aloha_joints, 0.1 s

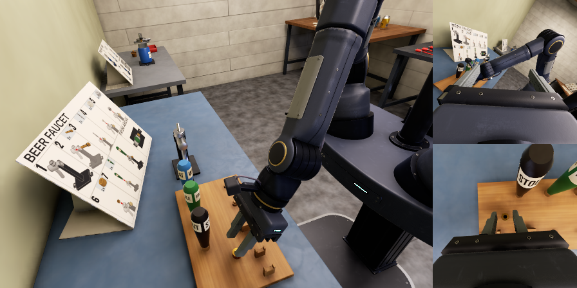R joints -52 63 -21 95 131 -20 82, 515 78 864, 50 1 -87, 3 -100 1, 34. L joints -31 -9 -69 119 54 91 81, 321 233 1191, 32 -95 -7, -84 -31 44, 110. Torso joints 532. Base. Camera 610 324 1320, -21 -78 -59, -95 31 -7
[-0.542, -0.162, -1.202, 2.076, 0.944, 1.596, 1.411, 1.00, -0.900, 1.101, -0.370, 1.653, 2.287, -0.341, 1.433, 0.31, 0.532, 0.000, 0.000, 0.000]

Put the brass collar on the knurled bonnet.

[-0.543, -0.161, -1.203, 2.076, 0.944, 1.597, 1.410, 1.00, -0.906, 1.128, -0.385, 1.651, 2.280, -0.318, 1.456, 0.31, 0.532, 0.000, 0.000, 0.000]
